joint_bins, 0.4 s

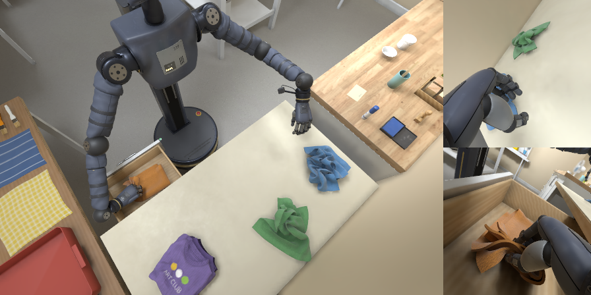R joints 23 48 -21 32 95 -107 -130, 325 -483 700, -21 27 -94, -8 95 29, 6, tips 19 32 126, 21 55 127, 1 51 126, -12 48 122, -28 50 110. L joints 39 43 -24 83 69 -63 -25, 640 305 927, 15 -10 -98, -80 57 -18, 34, tips 15 -23 124, 21 -71 126, 4 -71 125, -13 -72 122, -28 -74 109. Torso joints 701. Base. Camera 780 -290 1839, -29 26 -92, 63 77 2

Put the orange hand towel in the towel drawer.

128 128 128 129 128 128 128 149 125 84 138 129 164 132 129 156 130 128 151 129 128 150 127 128 128 128 128 128 128 128 89 128 128 128 128 128 128 128 128 128 128 128 128 128 128 128 128 128 128 128
